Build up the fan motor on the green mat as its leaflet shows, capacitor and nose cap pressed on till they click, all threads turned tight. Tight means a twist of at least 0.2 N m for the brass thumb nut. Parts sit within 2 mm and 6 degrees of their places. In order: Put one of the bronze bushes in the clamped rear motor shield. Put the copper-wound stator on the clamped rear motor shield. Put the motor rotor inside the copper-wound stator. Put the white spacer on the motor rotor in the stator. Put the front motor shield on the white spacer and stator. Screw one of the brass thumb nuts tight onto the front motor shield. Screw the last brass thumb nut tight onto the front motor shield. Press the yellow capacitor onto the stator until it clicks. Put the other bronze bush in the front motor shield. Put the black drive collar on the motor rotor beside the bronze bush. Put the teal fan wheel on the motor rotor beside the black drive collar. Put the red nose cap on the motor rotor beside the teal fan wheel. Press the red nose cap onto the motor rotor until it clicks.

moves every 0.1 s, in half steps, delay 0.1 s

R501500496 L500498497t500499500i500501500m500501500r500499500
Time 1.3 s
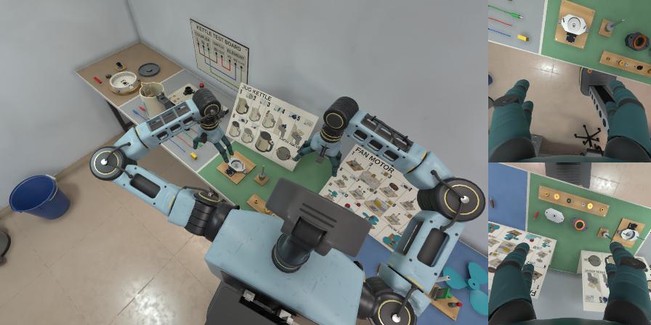C557 R559663360500600500411500545111t519434631i519566631m481566631r481434631e612620305 L470675380500600500590500456112t519566631i519434631m481434631r481566631e409638337

L502502497t500488500i500512500m500512500r500488500
L505506496e502496501
R501498498 L505506496t500489500i500511500m500511500r500489500e502494501
Lt500489500i500511500m500511500r500489500e501492498
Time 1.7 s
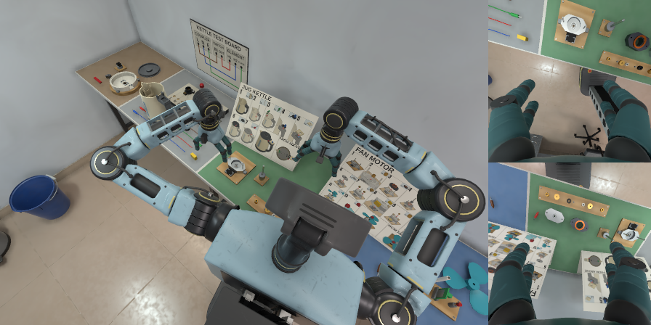C557 R559663360500600500411500545111t519434631i519566631m481566631r481434631e612620305 L471676380500600500590500456093t519554631i519445631m481445631r481555631e410638337

L502500497t500489500i500511500m500511500r500489500
Lt500489500i500511500m500511500r500489500
Lt500489500i500511500m500511500r500489500
Lt500489500i500511500m500511500r500489500
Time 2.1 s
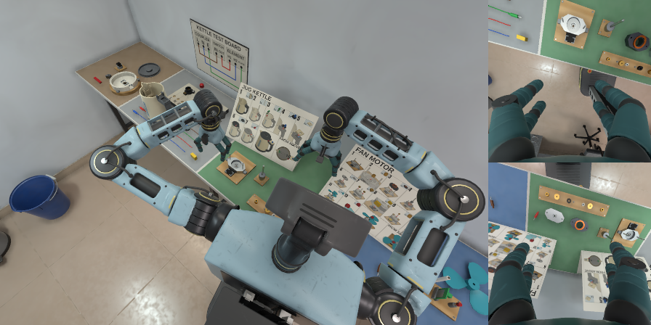C557 R559663360500600500411500545111t519434631i519566631m481566631r481434631e611620305 L471676380500600500590500456068t519541631i519457631m481457631r481543631e410637337

Lt500489500i500511500m500511500r500489500
L501498496t500488500i500511500m500511500r500489500
L500496493t500488500i500512500m500512500r500488500
Lt500494500i500512500m500512500r500488500
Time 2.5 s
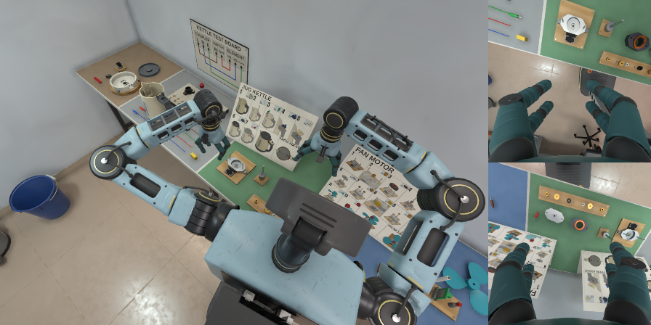C557 R559663360500600500410500545111t519434631i519566631m481566631r481434631e611620305 L471676380500600500590500456041t519527632i519469632m481469632r481531632e410637337

Lt500494499i500506499m500506499r500494499
Li500506499m500506499r500494499
Lt500494499i500506498m500506498r500494498
Lt500489497i500516495m500516495r500484495
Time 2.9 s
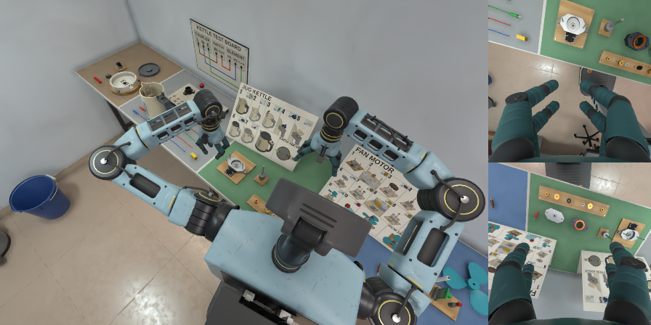C557 R559663360500600500411500545111t519434631i519566631m481566631r481434631e611620305 L471676380500600500590500456027t519521631i519478631m481478631r481522631e410637337

Lt500496499i500506499m500506499r500494499
L504504498500496497500t500503501i500498501m500498501r500502501
L510516497496488495500e500516507
L522532497493476490500e501532516
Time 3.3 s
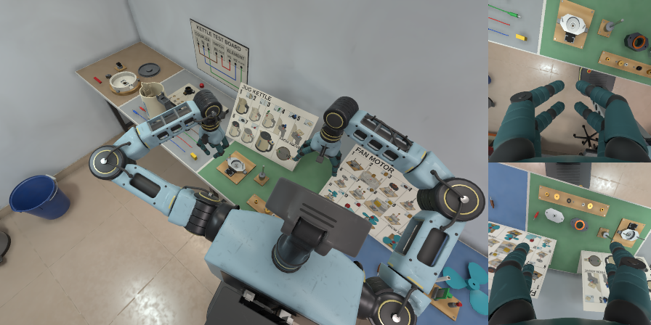C557 R559663360500600500410500545111t519434631i519566631m481566631r481434631e611620305 L472677380501600499591498458021t519519631i519482630m481482630r481518630e410637337

L538550496487464485500e500548523
L555564494482454481500e507558533
L574574488477448480500e514564541
L593580477473444482500e524570548
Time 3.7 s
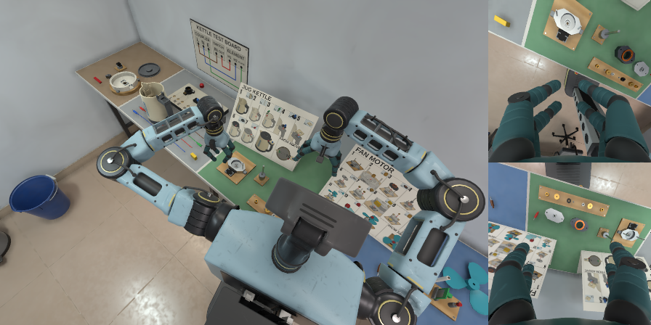C557 R559663360500600500410500545111t519434631i519566631m481566631r481434631e611620305 L480687379513599490597485483024t519520631i519480631m481480631r481520631e411647342

L607582466468444486500e536572558
L615582454465446493500e544560561
L616576447467450500500e556536565
L606568440471454508500e558520562
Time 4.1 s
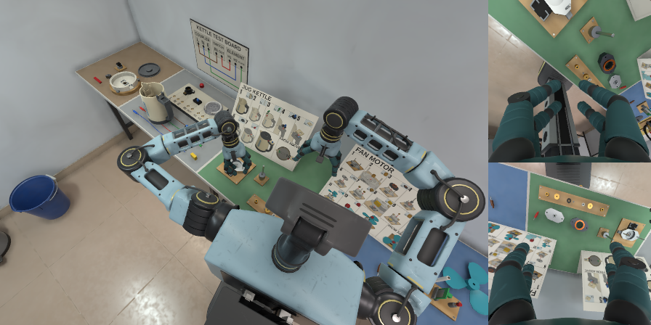C557 R559663360500600500411500545111t519434631i519566631m481566631r481434631e612620305 L500702372523594477596481519024t519520631i519480631m481480631r481520631e418658353

L590562438476460515500e559508558
L572554442481464518500e557504551
L552546452487470518500e550498540
L535534461492478514500e538494529
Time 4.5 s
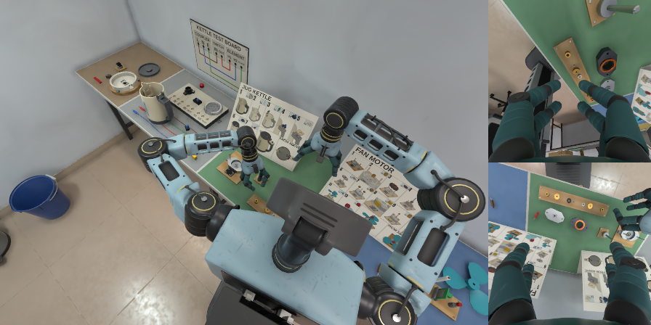C557 R559663360500600500411500545111t519434631i519566631m481566631r481434631e611620305 L514713363520593469590495542024t519520631i519480631m481480631r481520631e428659363

L521522473496486509500e524494518
L509512484498492506500e514494511
hold
hold
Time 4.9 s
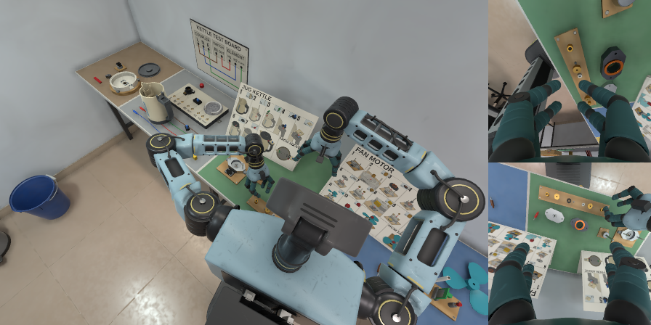C557 R559663360500600500410500545111t519434631i519566631m481566631r481434631e611619305 L516716360517593468588500548024t519520631i519480631m481480631r481520631e432658365

hold
L500530497
L500564497
L500600497
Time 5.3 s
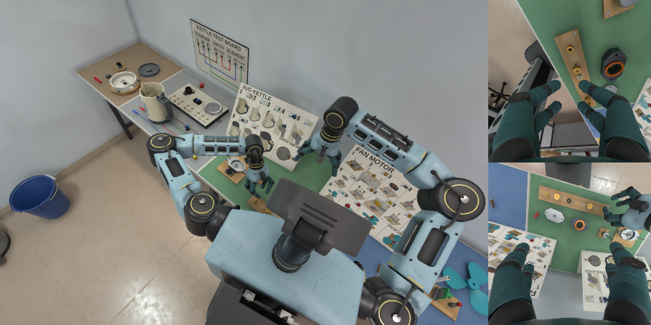C557 R559663360500600500410500545111t519434631i519566631m481566631r481434631e611619305 L516720359517593468587500548024t519520631i519480631m481480631r481520631e432660365

L501614498
L500602497
L500578497
L500544497
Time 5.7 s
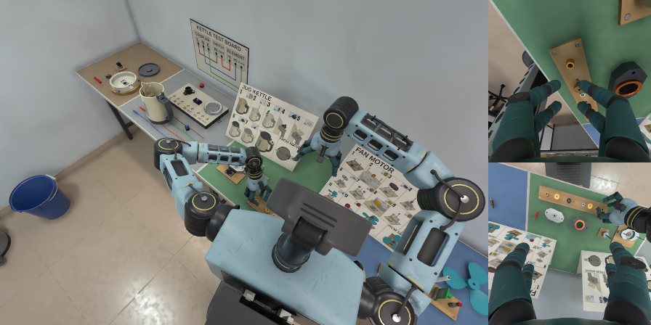C557 R559663360500600500411500545111t519434631i519566631m481566631r481434631e611619305 L516738360517593468588501548025t519520631i519480631m481480631r481520631e434666366

L500518497503500500500
hold
hold
hold
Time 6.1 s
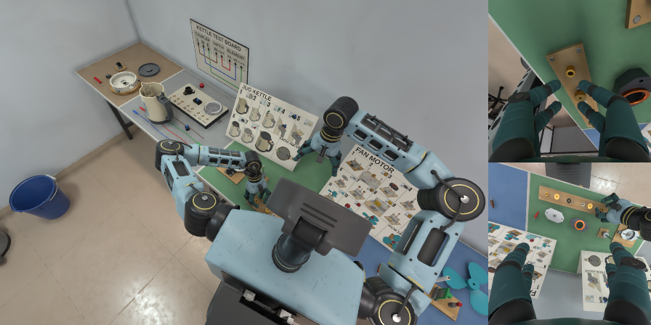C557 R559663360500600500411500545111t519434631i519566631m481566631r481434631e611619305 L516741359517593468588500548025t519520631i519480631m481480631r481520631e435667365

hold
L501500498
L502500501
hold
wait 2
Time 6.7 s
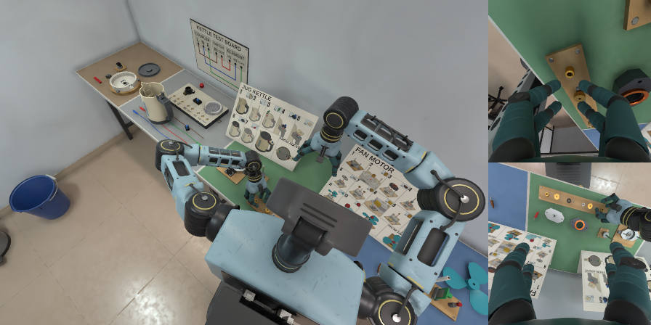C557 R559663360500600500411500545111t519434631i519566631m481566631r481434631e611619305 L516741360517593468588500548025t519520631i519480631m481480631r481520631e435667366

L500512497
L501528496
L501536496
L501532498
L500520497
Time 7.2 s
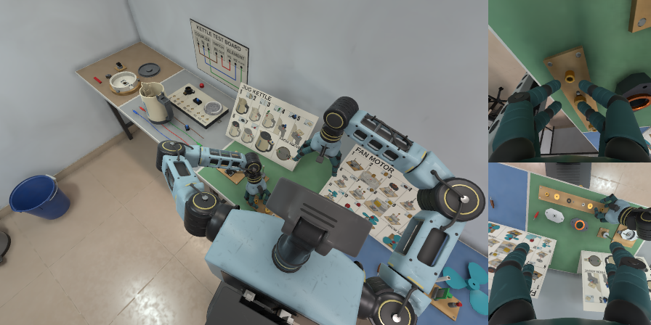C557 R559663360500600500411500545111t519434631i519566631m481566631r481434631e611619305 L516746360517593468588500548025t519520631i519480631m481480631r481520631e436669366

hold
hold
hold
Lt500495500i500504500m500504500r500496500
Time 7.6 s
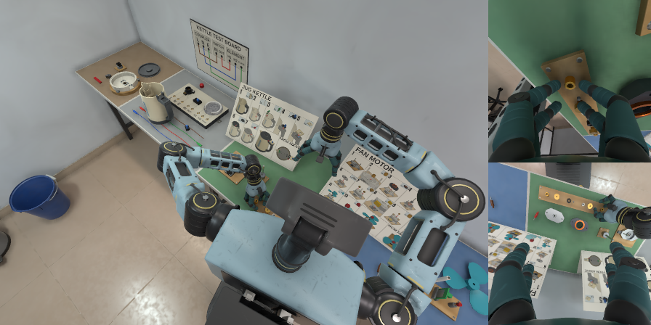C557 R559663360500600500410500545111t519434631i519566631m481566631r481434631e611619305 L516748360517593468588500548025t519520631i519480631m481480631r481520631e436669366

hold
Lt500495500
Lt500495500i500504500m500504500r500496500
Lt500496500i500504500m500504500r500496500
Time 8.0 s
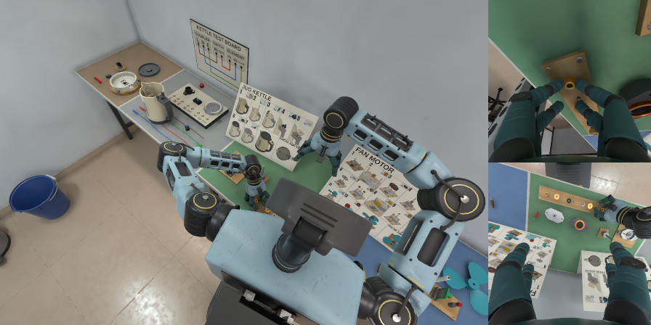C557 R559663360500600500411500545111t519434631i519566631m481566631r481434631e611619305 L516748360517593469588500548015t519515631i519484631m481484631r481516631e436669366

hold
Li500501500m500500501r500500501
Lt500495498i500506498m500504498r500496498
Lt500494497i500508497m500506497r500494497
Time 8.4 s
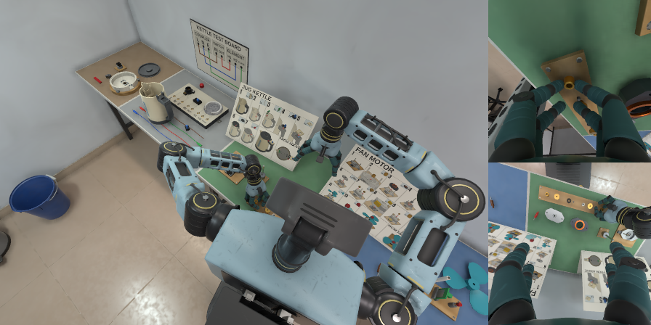C557 R559663360500600500411500545111t519434631i519566631m481566631r481434631e611619305 L516747360517593469588500548013t519513631i519485631m481486631r481514631e436669366

Lt500493497i500509497m500507497r500493497
Lt500494498
hold
Lm500501500r500499500
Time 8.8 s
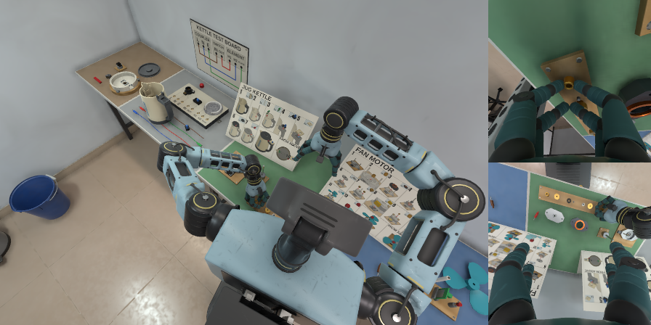C557 R559663360500600500411500545111t519434631i519566631m481566631r481434631e611619305 L516748360517593469588500548011t519513631i519485631m481492628r481508628e436669366

hold
L501494498
L500470500
L497444508501498498500
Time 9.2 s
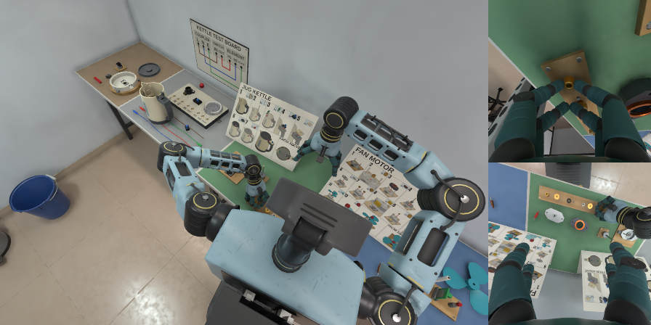C557 R559663360500600500411500545111t519434631i519566631m481566631r481434631e611619305 L516746360517593469588500548011t519512631i519485631m481492628r481508628e436669366

L483426535501492498500
L469422567500486500500
L453428602499480502500
L442438626499474502500
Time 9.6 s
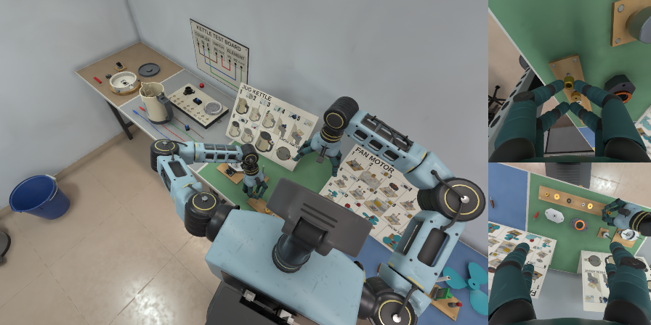C557 R559663360500600500410500545111t519434631i519566631m481566631r481434631e611619305 L512733370520593470584499555011t519512631i519485631m481492628r481508628e430663363

L435450642500470500500e483472492
L434462646500470500500
L435478642500472500500
L443494628502474501500
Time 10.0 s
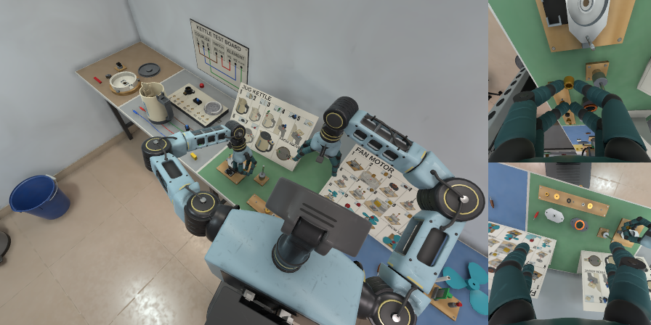C557 R559663360500600500410500545111t519434631i519566631m481566631r481434631e611620305 L500726396525593473573500569011t519512631i519485631m481492628r481508628e428659362

L456518595502480501500
L472536559502488501500
L487548528502494501500
L496550509
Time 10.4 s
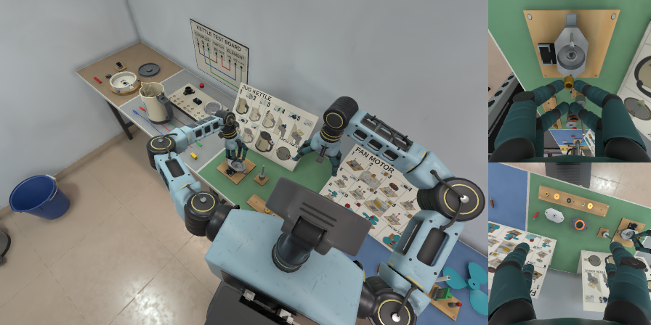C557 R559663360500600500411500545111t519434631i519566631m481566631r481434631e612620305 L494731409528593475566500575011t519512631i519485631m481492628r481508628e432661365

L498536499
L501518496
hold
hold
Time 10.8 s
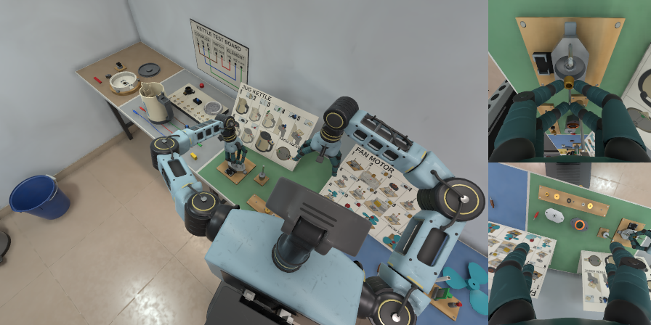C557 R559663360500600500411500545111t519434631i519566631m481566631r481434631e612620305 L494736409527593476566500575011t519512631i519485631m481492628r481508628e432663365

hold
L501510498
L503522500500500503500
L503528500
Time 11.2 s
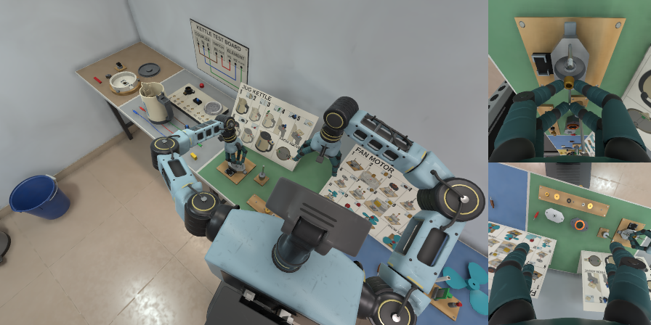C557 R559663360500600500411500545111t519434631i519566631m481566631r481434631e611620305 L494738409527593476566500575011t519512631i519485631m481492628r481508628e433663365

L503526500
L501522498
L501522498
L500520497
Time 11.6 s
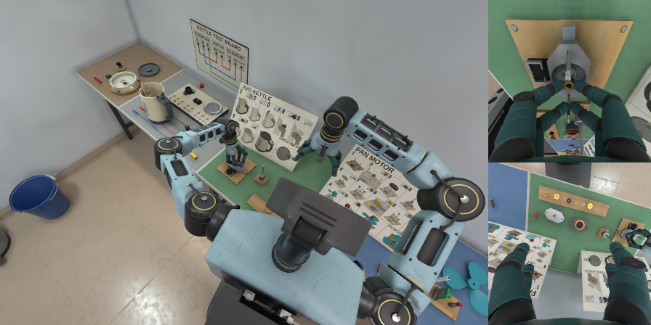C557 R559663360500600500410500545111t519434631i519566631m481566631r481434631e611620305 L494742410526593476566501575011t519512631i519485631m481492628r481508628e435665366

L501520498
hold
hold
L501500496
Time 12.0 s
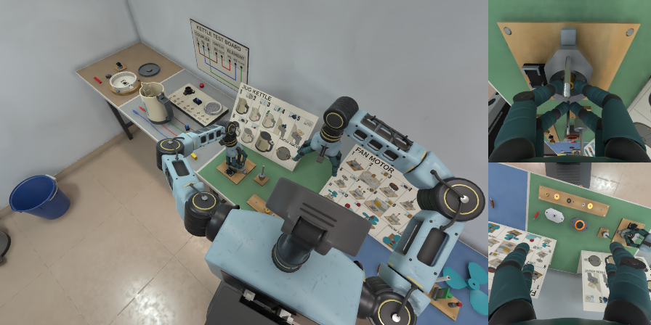C557 R559663360500600500411500545111t519434631i519566631m481566631r481434631e611620305 L494745410526594476566501575011t519512631i519485631m481492628r481508628e436666366

hold
hold
Lt500496499i500507498
Lt500499500i500502499
Lt500501500i500499500m500499500r500501500
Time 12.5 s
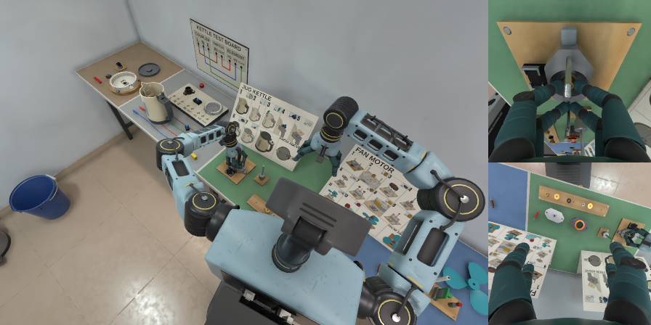C557 R559663360500600500411500545111t519434631i519566631m481566631r481434631e611620305 L494745410526594476566501575012t519513631i519485631m481492628r481508628e435666366

Lt500503500i500497500m500497500r500504500
Lt500504499i500496499m500496500
Li500497499
Li500499500m500496501r500503501
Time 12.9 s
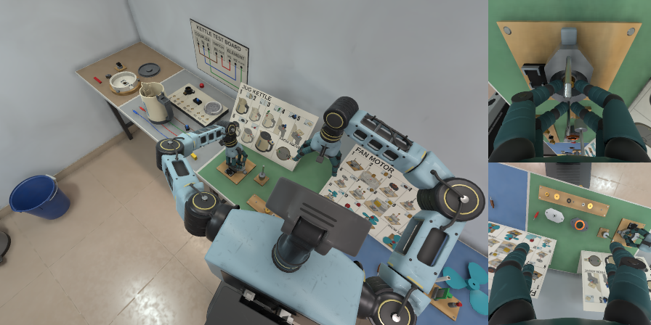C557 R559663360500600500411500545111t519434631i519566631m481566631r481434631e612620305 L494745410526594476566501575018t519516631i519482631m481490628r481511628e435666366

Lt500502501i500501501
Lt500502501i500501501
hold
Lt500503501
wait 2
R517488481 L501468498t500516500i500489500m500487501r500514501
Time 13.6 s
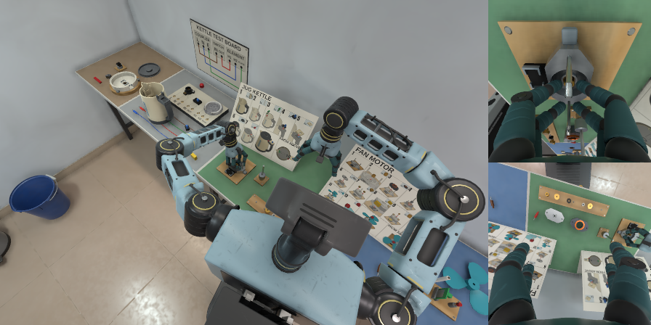C557 R559663360500600500410500545111t519434631i519566631m481566631r481434631e611620305 L494745410526594476566501575018t519517631i519482631m481487629r481513629e435666366

R538476463502500501500 L501434498t500531499i500477500m500474502r500527502
R569478432 L501402498t500538497i500474500m500471502r500529502
R595490409504500501500e588508411 L508386493t500524498r500522501
R614504390e599520387 L525386477502502504500t500504500m500488500
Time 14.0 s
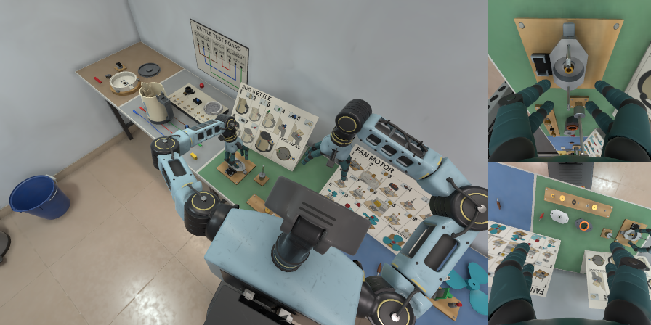C557 R569660351499600502410499545111t519434631i519566631m481566631r481434631e622620296 L494731410526594477566500575077t519552629i519459632m481460632r481540632e432662365

R621514384503500500500e598532368 L550394458505504506500t500493501
R624524380502500501500 L581418433509506512500
R622530382 L607440416512508514500t500496501e536478525
R622534382500500500500 L623468400515510517500
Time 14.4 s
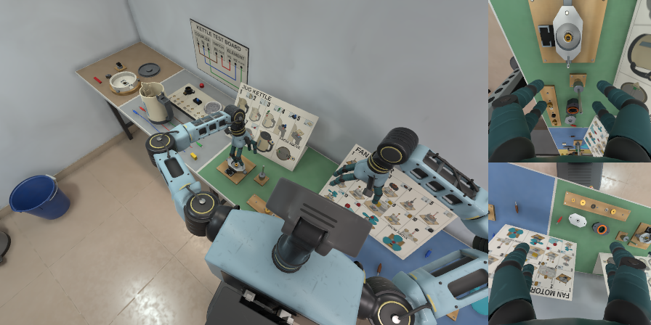C557 R590664331498600505410496544111t519434631i519566631m481566631r481434631e638628271 L506716400520596481568500573075t519546631i519455631m481456631r481545632e433657366

R624538383500500500500 L630490395516510515500
R622542382501500498500 L630512392516510515500
R618546384501500498500 L627528396516510515500
R617550386501502498500 L622548399516510515500
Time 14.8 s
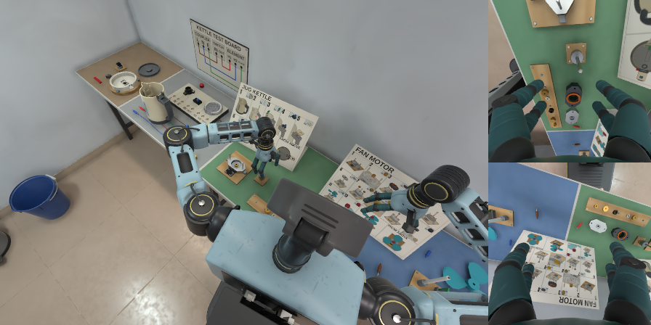C557 R612671311498600507410495544111t519434631i519566631m481566631r481434631e643643242 L529717382509599491572500569074t519545631i519455631m481455631r481545632e449657374

R615554389500502500500 L611566406516510512500
R608562394500502500500e439576376 L590584425513508510500
R593566405e436566393 L564594446511506506500
R566562430500500497500e448550430 L533586470
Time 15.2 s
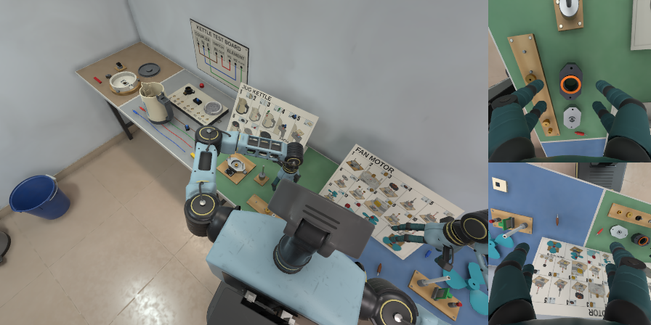C557 R632682293497600509411493545111t519434631i519566631m481566631r481434631e633657218 L547730369500600499576501565074t519545631i519455631m481455631r481545632e471663376

R540552455 L512568487
R518532476 L498540499
L497518500
hold
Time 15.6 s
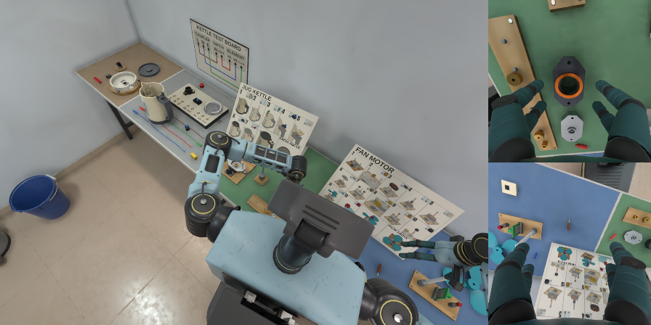C557 R638688287498600509411494544111t519434631i519566631m481566631r481434631e628661212 L548739367500600500576500565074t519545631i519455631m481455631r481545632e474667376

R498500499 L498500499500500500500
R498500499500500500500
L497502500
L494516501
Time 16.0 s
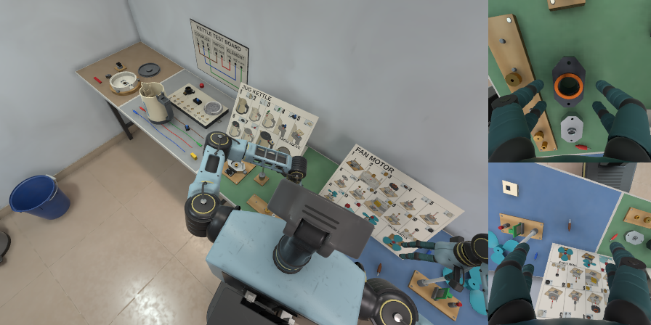C557 R638689287498600509411494544111t519434631i519566631m481566631r481434631e628661212 L549739367500600500576500565074t519545631i519455631m481455631r481545632e474667375

L493530500e504506498
L493538500
L494536501
L497534500
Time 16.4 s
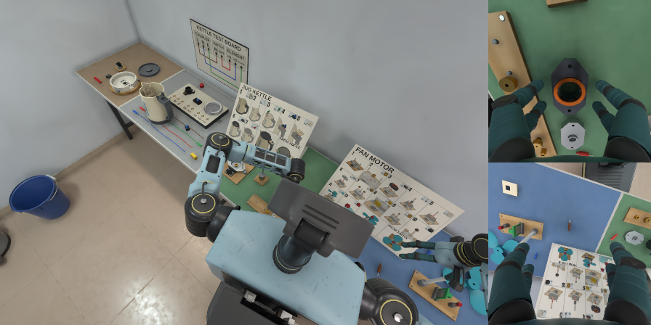C557 R638689287498600509411494544111t519434631i519566631m481566631r481434631e628661212 L548745367500600500576500565074t519545631i519455631m481455631r481545632e475669375

L497530498
L497520498
hold
hold
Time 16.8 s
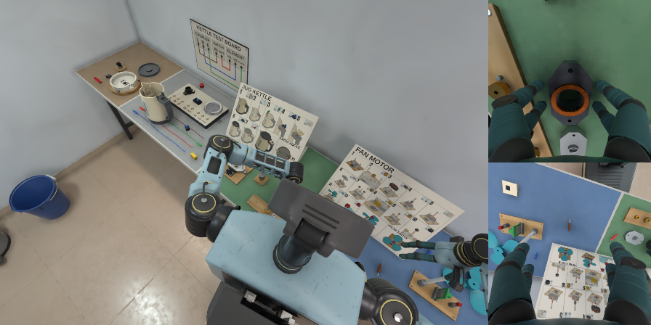C557 R638689287498600509411494544111t519434631i519566631m481566631r481434631e628661212 L548749367500600500576500565074t519545631i519455631m481455631r481545632e475671375

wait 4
L496500502
hold
hold
hold
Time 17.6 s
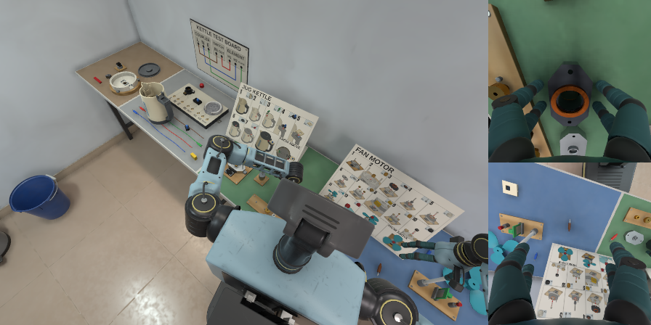C557 R638689287498600509411494544111t519434631i519566631m481566631r481434631e628661212 L548749368500600500576500565074t519545631i519455631m481455631r481545632e475671375

hold
L500498497t500488500i500511500m500511500r500489500
L501498496
Lt500489500i500511500m500511500r500489500
Lt500496499i500506499m500506499r500494499
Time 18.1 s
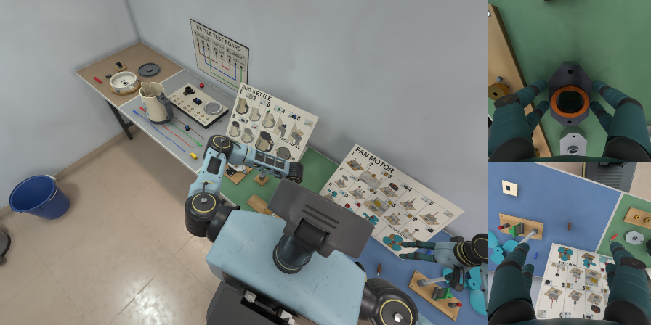C557 R638689287498600509411494544111t519434631i519566631m481566631r481434631e628661212 L548749367500600500576500565057t519536631i519463631m481463632r481537632e475671374

Lt500485497i500522495m500522495r500478495
Lt500474492i500539486m500539486r500461486
Lt500470490i500543482m500544482r500457482
Lt500474493i500539486m500539486r500461486
Lt500478495i500534489m500535489r500466489
Lt500480496i500531491m500531491r500470491
Lt500482496i500529492m500529492r500473492
Lt500483496i500527493m500527493r500474493
Lt500484497i500526494r500475494
Li500525494m500525494r500476494
L497496498
Lt500484497i500524494
Lr500477494
hold
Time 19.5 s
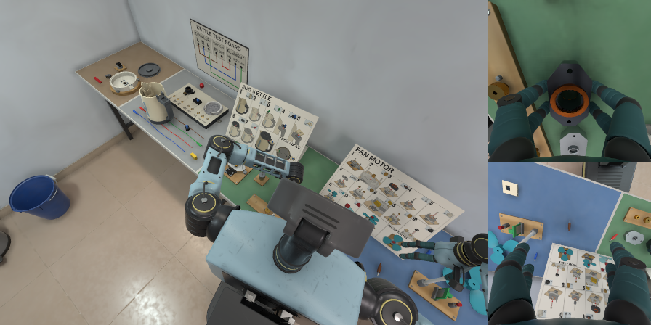C557 R638689287498600509411494544111t519434631i519566631m481566631r481434631e628661212 L548749367500600500576500565052t519534630i519466631m481466631r481534631e475671374

hold
L498466499
L497434500
L491396506
L478374513
L453370535500498500500
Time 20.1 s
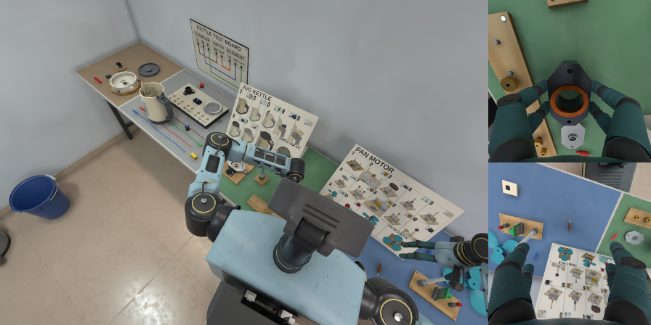C557 R638689287498600509411494544111t519434631i519566631m481566631r481434631e628661212 L547738368501600500576500565052t519534630i519466631m481466631r481534631e472664376

L428378556502494501500
L404398573499492502500
L390416585499492502500
L380438592499492502500
